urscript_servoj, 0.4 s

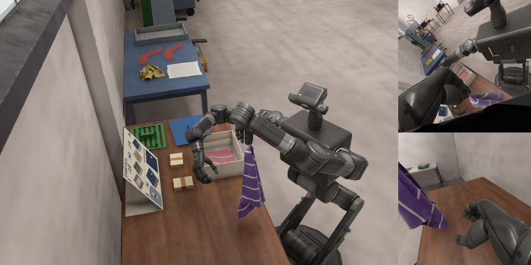R joints 74 70 -61 103 122 -59 12, 449 -214 215, -31 61 -73, 89 46 1, 50, tips 15 15 124, 21 79 125, 4 79 125, -13 80 122, -28 82 109. L joints 126 0 -72 43 144 -115 -65, 383 -39 484, 0 0 -100, 75 67 0, 0, tips 12 -44 124, 21 -47 125, 4 -49 126, -13 -47 122, -28 -49 109. Torso joints 264. Base. Camera 1168 802 1356, -45 -68 -58, -80 59 -7
servoj([1.2981, 1.2137, -1.0684, 1.7919, 2.1229, -1.0376, 0.2117]) # right
rq_move(123) # right
set_thumb([0.015, 0.015, 0.124]) # right
set_index([0.021, 0.079, 0.125]) # right
set_middle([0.004, 0.079, 0.125]) # right
set_ring([-0.013, 0.080, 0.122]) # right
set_little([-0.028, 0.082, 0.109]) # right
servoj([2.2039, -0.0016, -1.2585, 0.7419, 2.5087, -2.0088, -1.1353]) # left
rq_move(255) # left
set_thumb([0.012, -0.044, 0.124]) # left
set_index([0.021, -0.047, 0.125]) # left
set_middle([0.004, -0.049, 0.126]) # left
set_ring([-0.013, -0.047, 0.122]) # left
set_little([-0.028, -0.049, 0.109]) # left
set_torso([0.264])
set_base([0.000, 0.000, 0.0000])

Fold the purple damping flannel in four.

servoj([1.2946, 1.2029, -1.0662, 1.7691, 2.1397, -1.0610, 0.1761]) # right
servoj([2.2868, -0.0207, -1.4830, 0.7047, 2.7111, -2.0090, -1.2762]) # left
set_thumb([0.017, -0.063, 0.116]) # left
set_index([0.020, -0.038, 0.120]) # left
set_middle([0.005, -0.041, 0.123]) # left
set_little([-0.028, -0.050, 0.109]) # left
set_base([0.000, 0.000, 0.0002])
